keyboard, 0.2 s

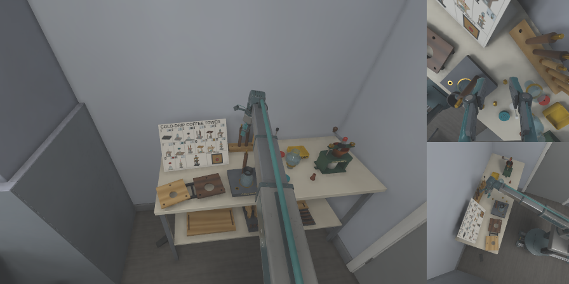R 185 661 891, -14 99 8, 55 1 83, 39. Camera 921, 0 64 77, 100 0 0

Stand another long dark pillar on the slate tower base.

> d1 r1 w49 k1 l1
